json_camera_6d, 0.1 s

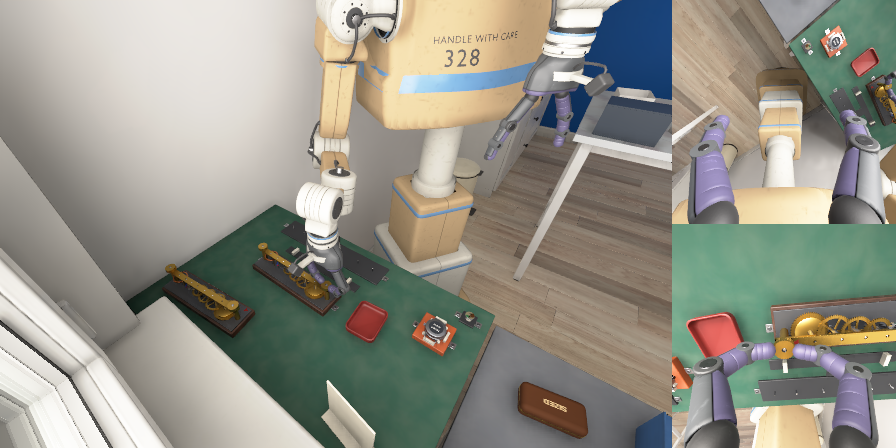R -21 143 702, 3 76 65, -70 -45 55, 17, tips 0 -17 129, 0 17 130. L 341 -140 557, 2 77 64, -96 21 -21, 126, tips 0 75 146, 0 -74 147. Base. Camera 1448, -2 -77 -64
{"right": {"position": [-0.021, 0.143, 0.702], "rotation": [-0.712, 0.470, -0.522, -0.702, -0.448, 0.554], "gripper": 0.017, "thumb": [0.000, -0.017, 0.129], "index": [0.000, 0.017, 0.130]}, "left": {"position": [0.341, -0.140, 0.557], "rotation": [0.295, 0.608, -0.737, -0.955, 0.208, -0.211], "gripper": 0.126, "thumb": [0.000, 0.075, 0.146], "index": [0.000, -0.074, 0.147]}, "base": [0.000, 0.000, 0.000]}

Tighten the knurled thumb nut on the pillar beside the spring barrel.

{"right": {"position": [-0.022, 0.143, 0.702], "rotation": [-0.943, 0.229, -0.240, -0.331, -0.604, 0.725], "gripper": 0.003, "thumb": [0.000, -0.009, 0.125], "index": [0.000, 0.004, 0.123]}, "left": {"position": [0.341, -0.140, 0.557], "rotation": [0.295, 0.608, -0.737, -0.955, 0.208, -0.211], "gripper": 0.126, "thumb": [0.000, 0.075, 0.146], "index": [0.000, -0.074, 0.147]}, "base": [0.000, 0.000, 0.000]}
